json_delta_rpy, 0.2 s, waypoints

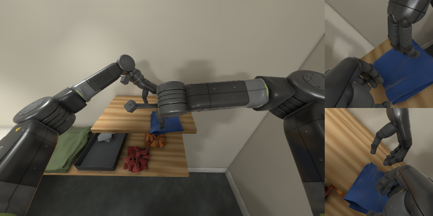R 419 6 394, 11 1 -99, 99 11 11, 39, tips 15 20 125, 21 74 125, 4 74 125, -13 74 121, -28 76 109. L 544 49 397, 0 -3 -100, -4 100 -3, 35, tips 15 -22 124, 21 -72 125, 4 -72 125, -13 -71 122, -28 -74 110. Base. Head 0 35. Camera 81 0 707, 81 0 -58, 0 -100 0

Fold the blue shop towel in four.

{"right": {"position": {"x": 0.4, "y": 0.2, "z": -0.1}, "thumb": {"thumb_x": 0.0, "thumb_y": -0.4, "thumb_z": -0.2}, "index": {"index_x": 0.0, "index_y": 1.5, "index_z": 0.5}, "middle": {"middle_x": -0.3, "middle_y": 0.5, "middle_z": -0.1}, "ring": {"ring_x": 0.0, "ring_y": 1.5, "ring_z": 0.0}, "little": {"little_x": 0.0, "little_y": 1.5, "little_z": 0.0}}, "left": {"position": {"x": -0.2, "y": 0.2, "z": 0.0}, "grip": 0.37, "thumb": {"thumb_x": 0.0, "thumb_y": 1.4, "thumb_z": 0.0}, "index": {"index_x": 0.0, "index_y": -1.5, "index_z": 0.0}, "middle": {"middle_x": 0.0, "middle_y": -0.8, "middle_z": 0.1}, "ring": {"ring_x": 0.0, "ring_y": -2.0, "ring_z": 0.0}, "little": {"little_x": 0.0, "little_y": -1.6, "little_z": 0.0}}, "base": {"forward": 0.0, "left": -0.2, "turn_left": 0.0}}
